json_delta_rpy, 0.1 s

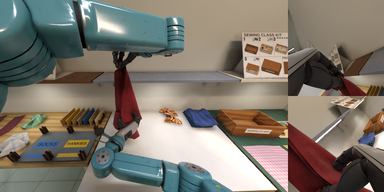R 561 86 1049, 96 29 -1, 29 -96 0, 49, tips 15 15 124, 21 78 125, 4 79 125. L 572 97 1302, 36 53 -77, -43 -63 -64, 0, tips 16 -41 125, 22 -53 126, 4 -46 125. Base. Head 0 28. Camera 169 0 1367, 89 0 -46, 0 -100 0

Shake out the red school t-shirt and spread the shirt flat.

{"right": {"position": {"x": 0.6, "y": -1.5, "z": -0.1}, "grip": 0.18, "thumb": {"thumb_x": 1.0, "thumb_y": 11.7, "thumb_z": -3.0}, "index": {"index_x": 0.0, "index_y": -8.2, "index_z": -2.0}, "middle": {"middle_x": 0.0, "middle_y": -4.0, "middle_z": -1.0}}}
